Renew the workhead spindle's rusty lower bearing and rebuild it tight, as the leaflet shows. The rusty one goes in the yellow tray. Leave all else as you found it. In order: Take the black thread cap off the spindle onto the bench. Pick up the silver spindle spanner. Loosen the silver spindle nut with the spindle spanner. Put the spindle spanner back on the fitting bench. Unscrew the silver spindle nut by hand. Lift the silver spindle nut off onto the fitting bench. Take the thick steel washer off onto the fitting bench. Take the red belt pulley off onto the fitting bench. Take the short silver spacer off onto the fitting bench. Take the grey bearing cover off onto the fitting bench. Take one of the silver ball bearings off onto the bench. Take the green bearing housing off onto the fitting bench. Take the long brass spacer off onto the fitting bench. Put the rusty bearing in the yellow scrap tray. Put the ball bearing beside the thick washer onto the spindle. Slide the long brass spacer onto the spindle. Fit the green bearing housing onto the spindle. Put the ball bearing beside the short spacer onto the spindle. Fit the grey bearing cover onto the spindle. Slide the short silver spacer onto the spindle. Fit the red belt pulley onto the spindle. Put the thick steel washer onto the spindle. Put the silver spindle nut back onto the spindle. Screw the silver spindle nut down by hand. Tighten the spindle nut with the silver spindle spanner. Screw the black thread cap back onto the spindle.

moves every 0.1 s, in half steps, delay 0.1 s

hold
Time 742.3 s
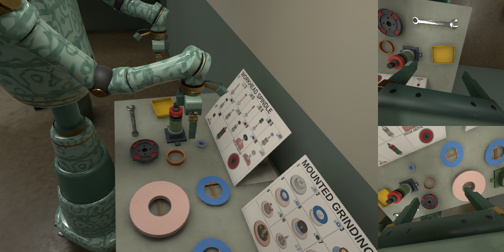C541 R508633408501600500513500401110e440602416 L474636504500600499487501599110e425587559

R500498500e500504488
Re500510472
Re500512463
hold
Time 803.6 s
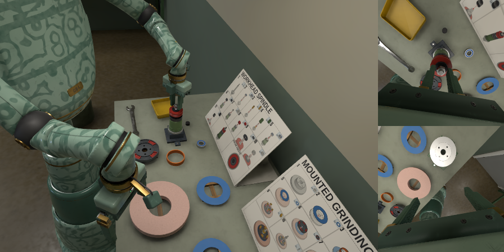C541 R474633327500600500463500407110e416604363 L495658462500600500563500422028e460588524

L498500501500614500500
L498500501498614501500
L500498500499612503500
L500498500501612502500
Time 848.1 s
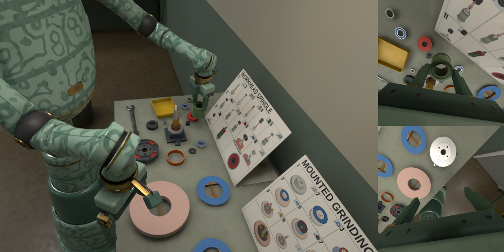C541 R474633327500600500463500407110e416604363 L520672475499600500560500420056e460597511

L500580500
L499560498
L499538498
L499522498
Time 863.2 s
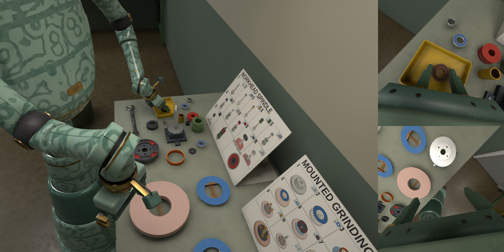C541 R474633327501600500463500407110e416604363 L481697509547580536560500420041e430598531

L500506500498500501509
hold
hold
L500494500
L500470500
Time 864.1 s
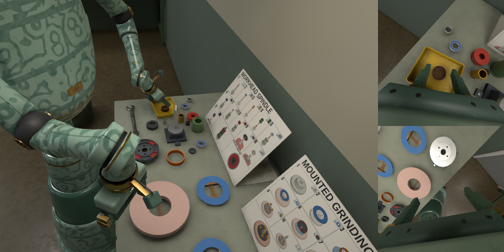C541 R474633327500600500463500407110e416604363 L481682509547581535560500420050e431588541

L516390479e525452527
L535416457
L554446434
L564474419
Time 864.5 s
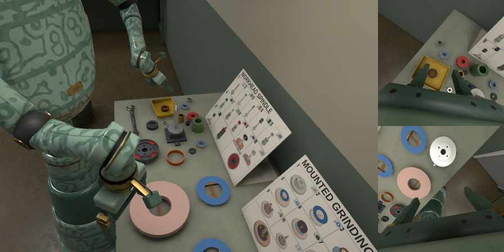C541 R474633327500600500463500407110e416604363 L486662502547581535560500420056e436586541

L572490412502500499500
L572498410
L571500408
L571498408
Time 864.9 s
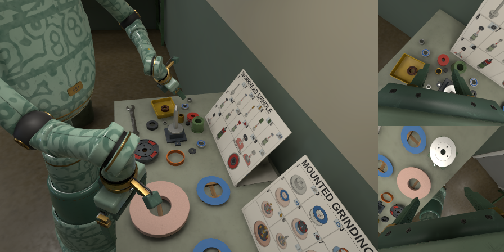C541 R474633327500600500463500407110e416604363 L502660482546581536561501420056e443601522

L571498408
L571500408
L569506412
L556540429
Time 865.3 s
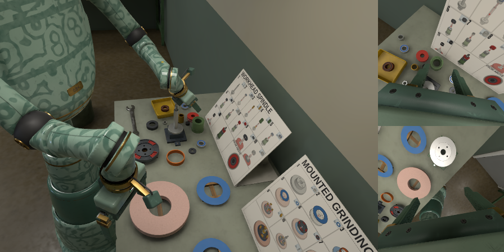C541 R474633327501600500463500407110e416604363 L518660462546581536561501420056e454606499

L542576448
L524594470
L509598488
L501580497
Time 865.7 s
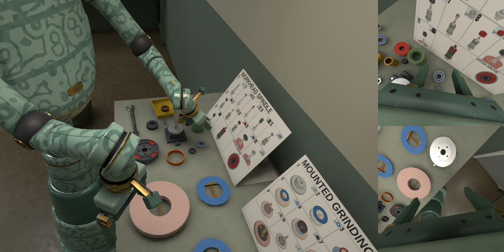C541 R474633327501600500463500407110e416604363 L526677451546581536561501421056e459606483

L500556500
L499530503
hold
hold
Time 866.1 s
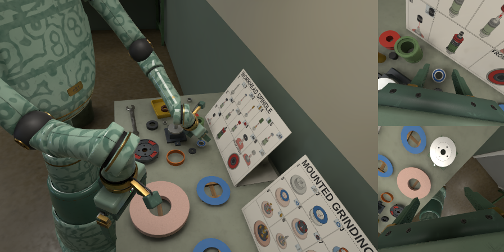C541 R474633327500600500463500407110e416604363 L526687451547581536560500420056e459605479

hold
L498500501
hold
hold
L497518499500498500500
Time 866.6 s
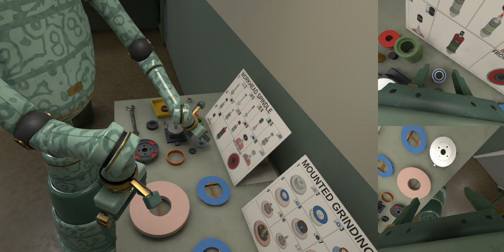C541 R474633327500600500463500407110e416604363 L526687451547581535560500420056e459605479

L497536495
L499536494
L498532497
L496528498
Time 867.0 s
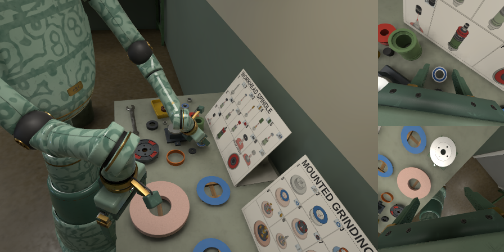C541 R474633327500600500463500407110e416604363 L526694450546581536561500421056e459604469

L497522499
L500512500
hold
hold
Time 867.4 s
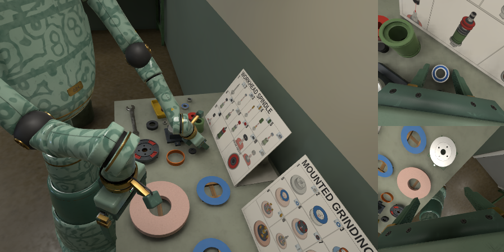C541 R474633327500600500463500407110e416604363 L526698450547581536561500421056e459603463

L498498501500500500460
L498498501500500500460
L500500500500500500460
L500500500500500500490
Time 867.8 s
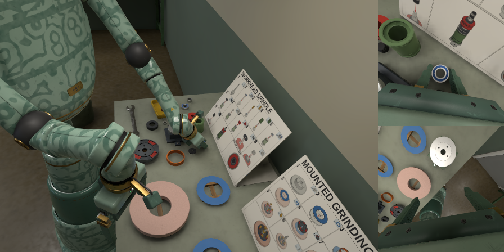C541 R474633327500600500463500407110e416604363 L526698450547581536561500421041e459603463

L500500500500500500490
L500500500500500500490
hold
hold
hold
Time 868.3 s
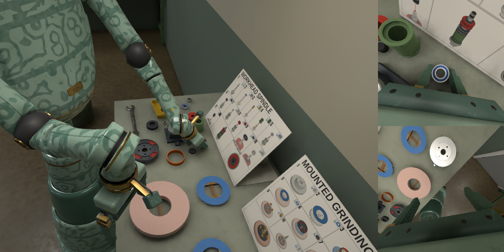C541 R474633327501600500463500407110e416604363 L526698450547581536561500421040e459603463

hold
L498474501
L498444501
L498416504
L496400505e499504582
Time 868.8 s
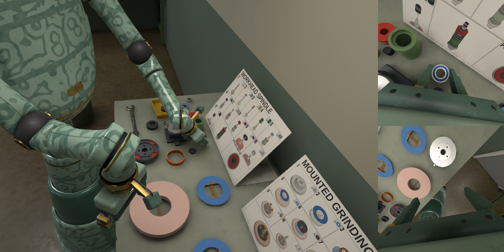C541 R474633327500600500463500407110e416604363 L525687450546581535561500420040e458606478

L492392507
L486392508
L475396512
L464402518
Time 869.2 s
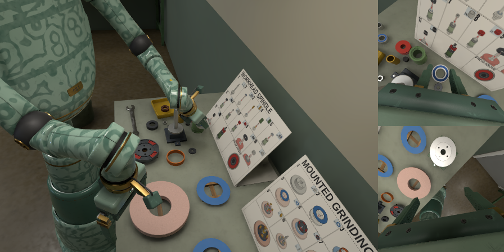C541 R474633327500600500463500407110e416604362 L522664452547581535560500420040e456607492

L444420528
L428440535
L418466538
L418488538
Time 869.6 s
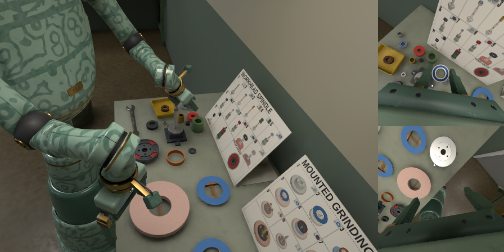C541 R474633327500600500463500407110e416604363 L507650459547581535561500420040e445610502

L434498529
L455500522
L476500511
L493500504500500500500
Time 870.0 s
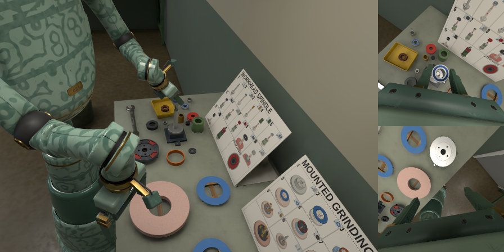C541 R474633327500600500463500407110e416604363 L497650463547581536561500421040e437611508

hold
hold
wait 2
L497516499
L497534499
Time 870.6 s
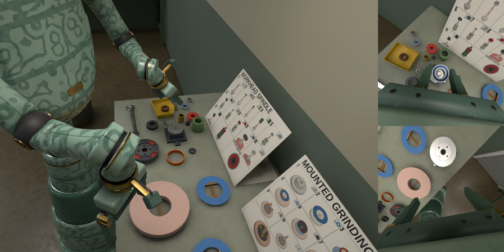C541 R474633327500600500463500407110e416604363 L496651463546581536561500421040e437611508

L498542501
L498548501e516492507
L500554500e515492503
L500558500
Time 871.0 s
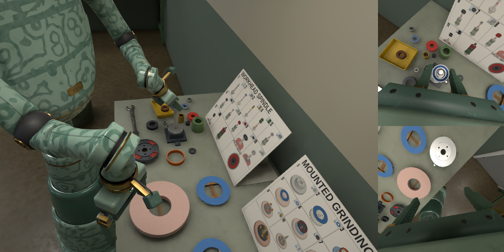C541 R474633327501600500463500407110e416604363 L496661464547580536561500421041e440609509

L497568499
L497576499
L496572498
L497560499
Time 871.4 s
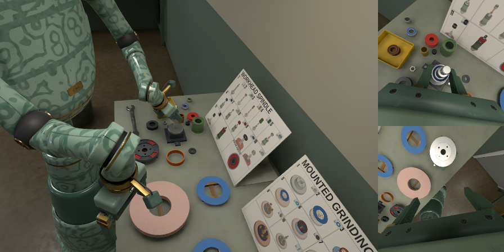C541 R474633327500600500463500407110e416604363 L497677464547581536561500421040e441610506

L497542499
L497526499
L497512499
hold
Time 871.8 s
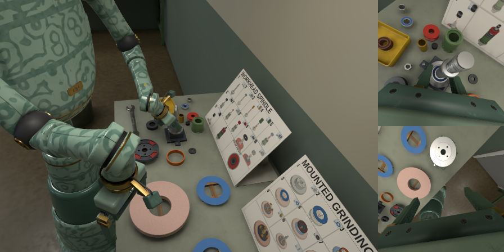C541 R474633327500600500463500407110e416604363 L497685464547581536561500421040e442611504

L497502499500500500500
hold
L497502499500500500516
hold
hold
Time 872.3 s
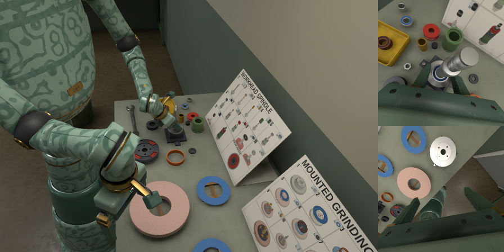C541 R474633327500600500463500407110e416604363 L496686463547581536561500421056e442611503

hold
L500494500
L500470500
L500444500
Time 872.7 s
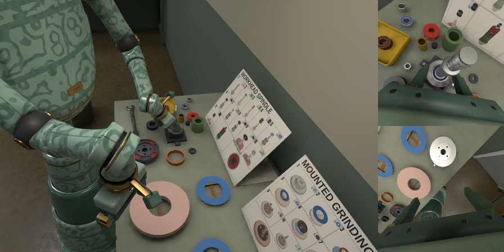C541 R474633327500600500463500407110e416604363 L496683463547581536561500421056e441610504

L500428500
L500418500
L500414500
L500414500e495498512
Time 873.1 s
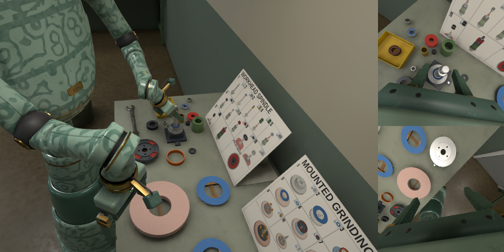C541 R474633327500600500463500407110e416604363 L496666463547581535561500420056e439610509

L500414500
L502416503501500502486
L505430520493500511500
L508452542484500523500
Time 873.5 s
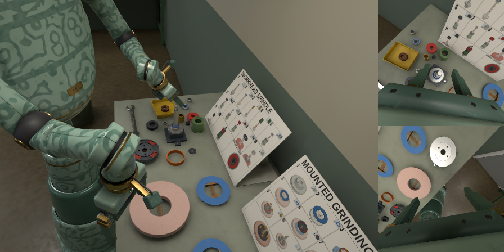C541 R474633327501600500463500407110e416604363 L497648465544584533560500420042e438609511

L510480566474500538500
L512506581467500547500
L514538575466500545500e503460561
L510568561471498538500e494482529
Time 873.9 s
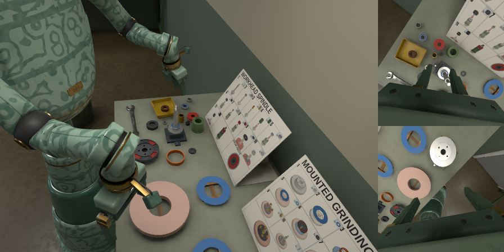C541 R474633328501600500463500407110e416604363 L499650481515598512560500420042e439601525

L506590543480498525500e491502501
L503602526488500516500e492516482
L502602515495500507500e495522471
L501596509498500504500e497522467
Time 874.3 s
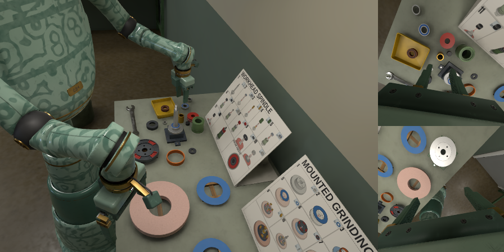C541 R474633327501600500463500407110e416604363 L501671487500600501561500420042e438603522

L499576503
L500552500
L497528499
hold
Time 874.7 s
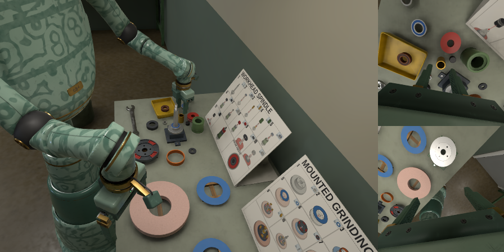C541 R474633327500600500463500407110e416604363 L500684488500600500560500420042e438606517

hold
hold
hold
L500518500
L501534502499500498500
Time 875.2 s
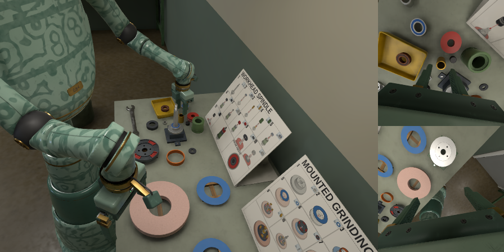C541 R474633327500600500463500407110e416604363 L500684488500600500560500420042e438606516

L501534502
L500526500
L499516498
hold
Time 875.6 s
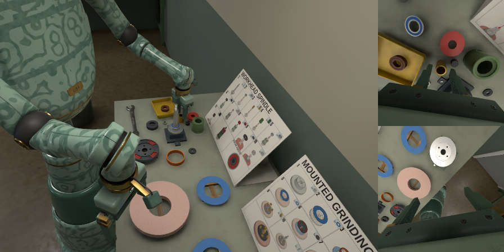C541 R474633327500600500463500407110e416604363 L500692488500600500560500420042e439608514

hold
L499498503500500500460
L499498503500500500460
L500498500500500500469
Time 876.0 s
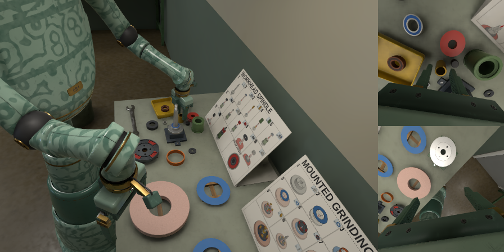C541 R474633327500600500463500407110e416604363 L500692488501600500560500420027e439607514

hold
hold
hold
L500474500
L500444500
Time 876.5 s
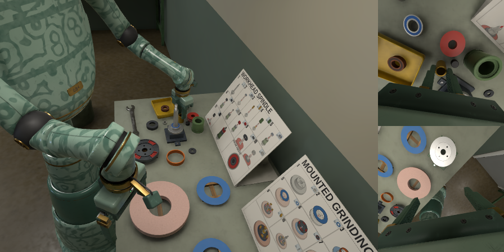C541 R474633327500600500463500407110e416604363 L501690488501600500560499420027e438607515

L497422499
L498406497e495484531
L499398494
L497398490
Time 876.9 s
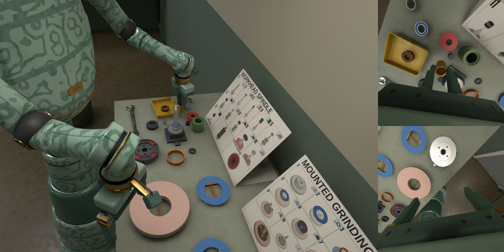C541 R474633327500600500463500407110e416604363 L500670487501600500561499420027e437603522

L495398484
L495400475
L491412457e533484504
L487430438e536494486
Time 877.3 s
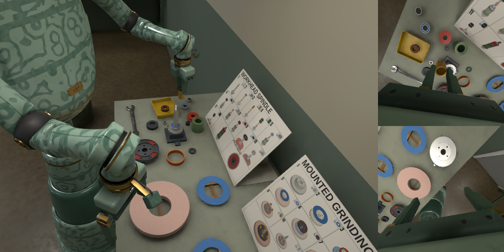C541 R474633328500600500463500407110e416604363 L499649481501600500560499420027e442598527

L486460425e536504470
L486486420e531514457
L487498434
L490498455
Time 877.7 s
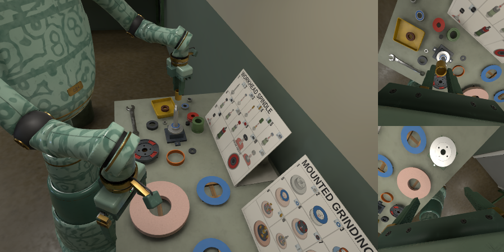C541 R474633327500600500463500407110e416604363 L496644465500600500560500420027e448600519

L494498478
hold
hold
hold
hold
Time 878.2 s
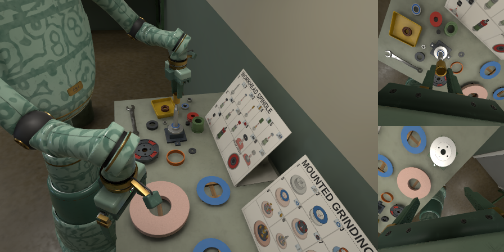C541 R474633327500600500463500407110e416604363 L495644462500600500560500420027e449601518

L496516498
L494532497
L496542498
L497546499
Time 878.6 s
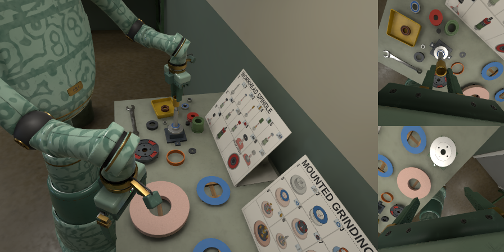C541 R474633327500600500463500407110e416604363 L495650462500600500560500420027e447603516

L498546501e479518484
L500548500
L500562500
L499570498
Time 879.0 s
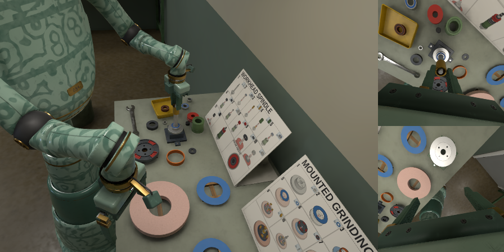C541 R474633327501600500463500407110e416604363 L495662462500600500560500420027e443606513

L497566499
L496554498
L498538497
L498522497
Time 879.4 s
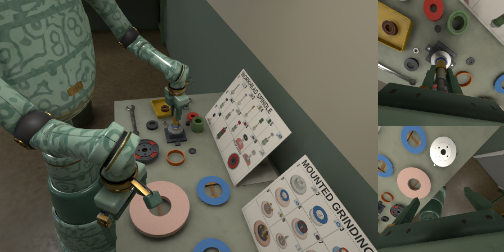C541 R474633327500600500463500407110e416604363 L495674462500600500560500420027e441608510

L498510497500498500500
hold
hold
L497500495498500501515
